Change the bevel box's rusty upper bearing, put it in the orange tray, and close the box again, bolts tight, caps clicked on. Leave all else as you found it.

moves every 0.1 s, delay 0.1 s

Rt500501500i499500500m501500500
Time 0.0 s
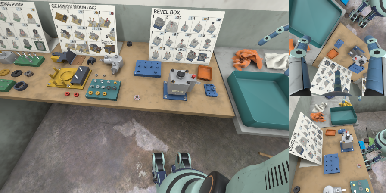C558 R612558323500600500400500500142t500418647i571541647m429541647e559507254

R492503502500505500500t500512500i490494500m510494500
R481509506500513500500
R467515510500521500500t500510499i491495499m509495499
R456519514500527500500t500507499i491495499m509495499
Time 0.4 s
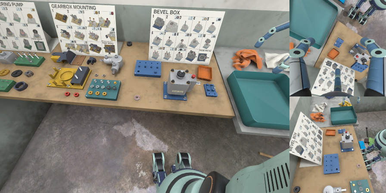C558 R607561325500600500401500513125t500429647i561535647m439535647e558507253

R449522516500531500500t500506500i490495500m510495500
R447523516501532501500t500505500i490494500m510494500
R448522516501532501500t500506500i489494500m511494500
R447523517500533501500t500507500i490494500m510494500
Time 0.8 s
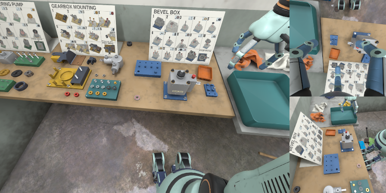C558 R582572332501600500420501560099t500438646i548528647m452528647e553505250

R447523517500532501500t500508500i490494500m510494500
R447524517501532501500t500509500i490494500m510494500
R448523516501532501500t500509500i490494500m510494500
R449522516500532501500t500509500i495497500m505497500
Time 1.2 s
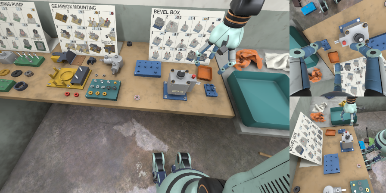C558 R561581339501600500452501588076t500448646i537522647m463522647e552506252

R458518514500528501500t500511500i496497500m504497500
R469514510501523501500t500512500i496498500m504498500
R482508506501515501500t500503500i495497499m505497499
R492504502t500513497i480489494m520489494
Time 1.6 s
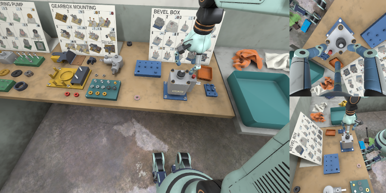C558 R545588344501600500489500599058t500461647i531518647m469518647e550508258

Rt500505499i494497499m506497499
Rt500516496i485491494m515491494
Rt500497502i510506503m490506503
R500502501t500495502m489506503
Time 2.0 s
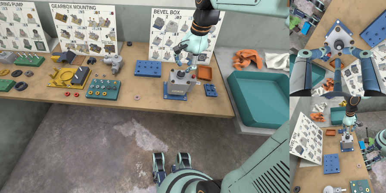C558 R544589344500600500492500600030t500473644i518511643m482511643e550508259

R499506501
R498511502
R498514502i502501500
R498516501
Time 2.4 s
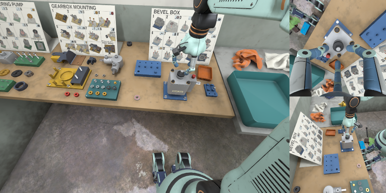C558 R543593345500600500491500600053t500465647i530517647m470517646e549509260

R499516500
R500515500
R500515500
R500511500
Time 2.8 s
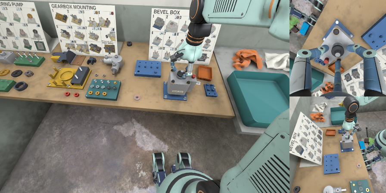C558 R543600345500600500492500600054t500465647i530518647m470517646e549509262

R500505500
hold
hold
Rt500505500i496497500m504498500
hold
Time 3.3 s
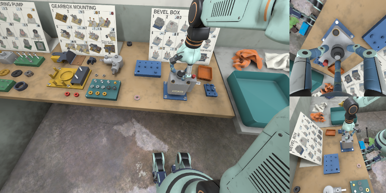C558 R543601345500600500491500600052t500466647i530517647m471517647e549510263

Rt500505500i496498500m504498500
Rt500505500i496498500m504498500
Rt500505500i496498500m504498500
Rt500505500i496498500m504498500
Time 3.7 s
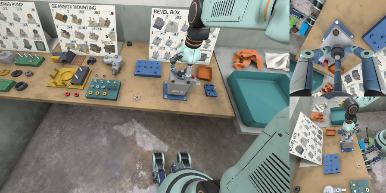C558 R543601345500600500491500600039t500473647i524514647m476514646e549510263

Rt500502500i496498500m504497500
Rt500499500i496498500m504497500
Rt500501500i499500500m500499500
Rt500515494i485491492m515491492
Rt500526487i471483482m529484482
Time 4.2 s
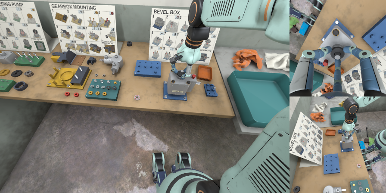C558 R543601345500600500491500600033t500475647i521512646m479512646e549510263

Rt500532482i464479473m536480473
hold
R500498500
R500496500
R500495501
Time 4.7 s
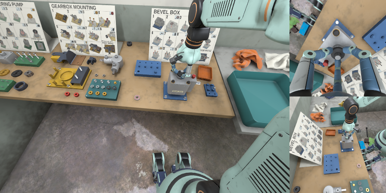C558 R543601345500600500491500600030t500477646i521512646m480512646e549509262

R500493500
R500494500
R500492500
R500489500
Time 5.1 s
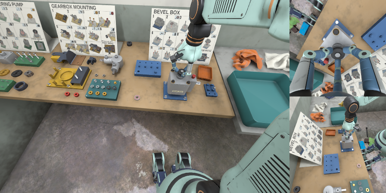C558 R543598345500600500491500600030t500477646i521512646m480512646e549509262

R500487500
R500488499
R500490500
R500494500
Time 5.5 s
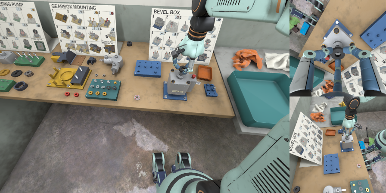C558 R543592345500600500491500600030t500477646i521512646m480512646e549509260

R500498500
hold
hold
R500498514500512500500
R499497530500524500500
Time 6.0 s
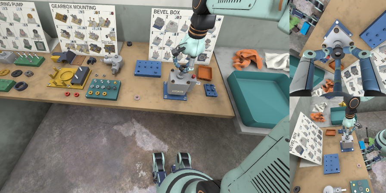C558 R543592345500600500493500600030t500477646i521512646m480512646e549509262

R499503546500534500500
R499511555500542500500
R498520557500545500500
R498529555501545500500
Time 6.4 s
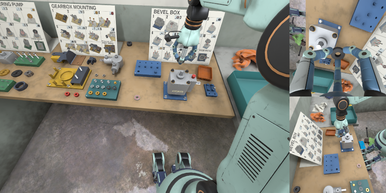C558 R543594366500600499547501588030t500477646i521512646m480512646e548521283

R499539546501545500500
R499547537501544500500
R499556524502544500500
R499559513502540500500
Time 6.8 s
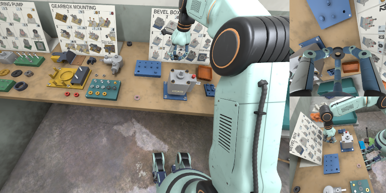C558 R542612384500600499591501541030t500477646i521512646m480512646e547538299

R499552504501526500500
R499543501501512500500
R499529500501504500500
R500517499
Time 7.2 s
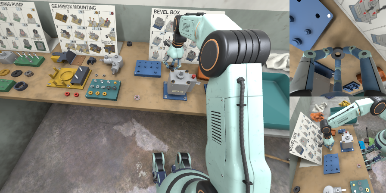C558 R542631386500600499600500509030t500477646i521512646m480512646e547542303

R500508500
Rt500529484i464481474
R500500500
hold
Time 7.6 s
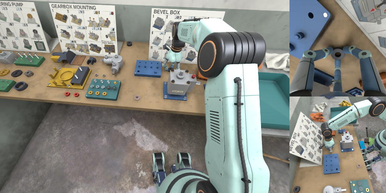C558 R542636386500600500600500508030t500478646i520512646m480512646e547544304

Rt500522489i471484482m529485482
Rt500508497i489494496m511494496
Rt500499500i501500500m499500500
Rt500497500i502501500m498501500
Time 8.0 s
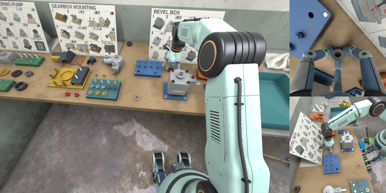C558 R542636386500600500600500508031t500477646i521513646m479512646e547544304

Rt500495500i504502500m497502500
Rt500493500i505503500m495503500
Ri505502500
Ri503501500
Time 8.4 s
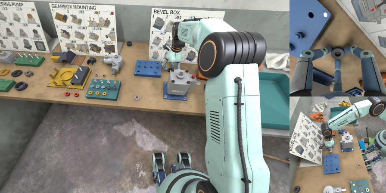C558 R542636386500600500600500508044t500470646i526515646m474515646e547544304

R500499500
R500498500
R500497500
R500493500
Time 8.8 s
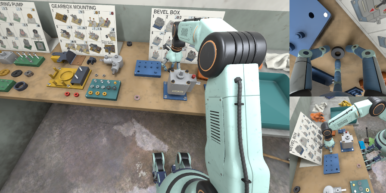C558 R542635386500600500600500508047t500468646i528516646m473516646e547543304

R500487500
R500482500
R500480500
R500487500
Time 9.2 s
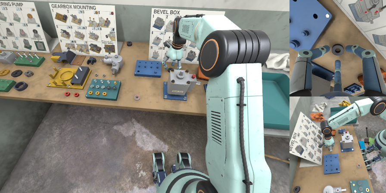C558 R542629386500600500600500508048t500468646i528516646m472516646e547541302

R500495500
hold
hold
R500489499500502500500t500505500i495497500m505497500
